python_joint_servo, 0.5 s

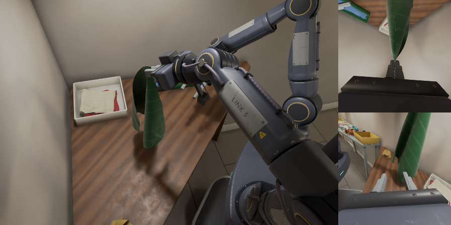R joints 13 27 4 109 58 63 -150, 447 -78 226, 10 94 -34, 95 1 30, 46. L joints -82 -2 -48 101 -49 42 -141, 495 110 446, 81 -15 -56, 18 98 0, 2. Torso joints 460. Base. Camera 225 520 889, 28 -55 -78, -87 -50 4
right.servo_j([0.228, 0.467, 0.071, 1.908, 1.005, 1.095, -2.624])
right.gripper.move(0.046)
left.servo_j([-1.435, -0.027, -0.839, 1.769, -0.853, 0.742, -2.462])
left.gripper.move(0.002)
torso.move(0.460)
base.move(0.000, 0.000, 0.000)

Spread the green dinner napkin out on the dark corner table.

right.servo_j([0.328, 0.689, 0.119, 1.914, 1.172, 1.212, -2.668])
left.servo_j([-1.435, -0.028, -0.839, 1.769, -0.854, 0.742, -2.462])
left.gripper.move(0.003)
